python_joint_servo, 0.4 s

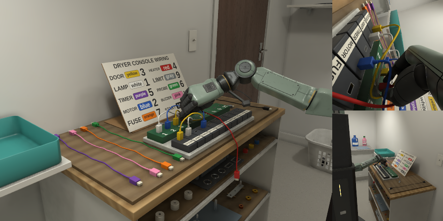R joints 83 11 97 38 -58 -86, 268 -604 930, 4 -65 -76, 96 -19 21, 0, tips 14 43 147, 22 72 151, 8 54 76, -13 51 67. Torso joints 697. Base. Camera 1051 -76 1267, -74 -59 -32, -62 78 0
arm.servo_j([1.444, 0.194, 1.691, 0.657, -1.019, -1.500])
arm.gripper.move(0.000)
arm.move_thumb(0.014, 0.043, 0.147)
arm.move_index(0.022, 0.072, 0.151)
arm.move_middle(0.008, 0.054, 0.076)
arm.move_ring(-0.013, 0.051, 0.067)
torso.move(0.697)
base.move(0.000, 0.000, 0.000)

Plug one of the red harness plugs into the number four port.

arm.servo_j([1.454, 0.193, 1.641, 0.694, -0.989, -1.536])
arm.move_thumb(0.024, 0.075, 0.135)
arm.move_index(0.027, 0.037, 0.134)
arm.move_ring(-0.013, 0.051, 0.068)
